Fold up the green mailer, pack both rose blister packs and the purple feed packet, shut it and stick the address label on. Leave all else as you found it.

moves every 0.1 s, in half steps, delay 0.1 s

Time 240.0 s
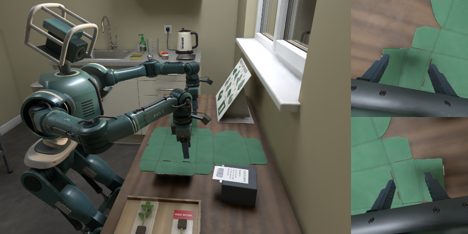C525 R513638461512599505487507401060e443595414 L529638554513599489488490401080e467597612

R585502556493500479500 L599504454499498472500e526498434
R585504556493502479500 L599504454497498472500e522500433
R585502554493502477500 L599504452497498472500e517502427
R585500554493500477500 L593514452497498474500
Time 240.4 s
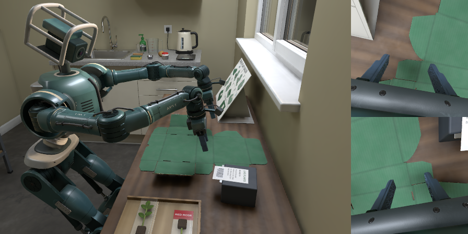C525 R533639474529596500487503401060e454596433 L553639543534593487488491401080e474597593

R585500554495500478500 L585524455497498476500
R583510554495502478500 L560548466498500482500
R579524549493502479500 L534560478499500490500
R557552537494500485500e511522575 L515542488
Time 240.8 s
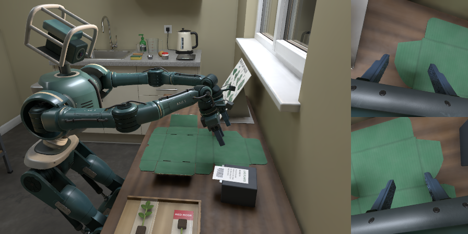C525 R549640484541591496487502401060e459597447 L565646536544589486487491401080e476601581

R533570522497500490500
R515550510 L500502498
hold
hold
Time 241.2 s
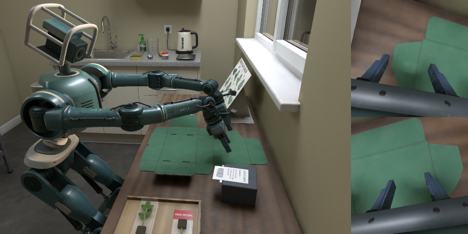C525 R555651488546589494487500401060e461602460 L566650535545588486488491401080e476603579

hold
R500524500 L500526500500500498500
R498548502500498498500 L498550500
R498552502 L498546500
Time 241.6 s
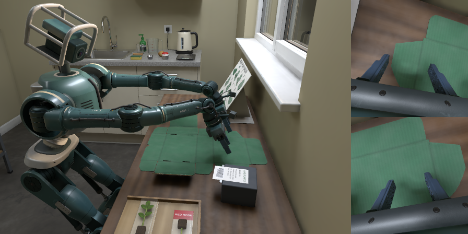C525 R555656488547588494488500401060e461605459 L566655535546588486488491401080e476606580

R498538500 L500524498
R498520500 L500514500
L500516500
hold
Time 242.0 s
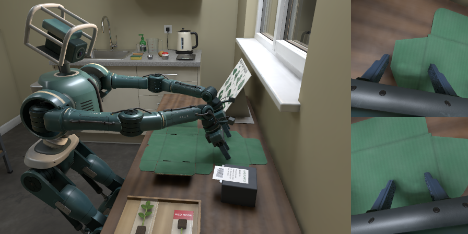C525 R555660488548587494488500401060e461607459 L566659535546588486488491401080e476608579

L502512500
hold
hold
R498516500 L501506490
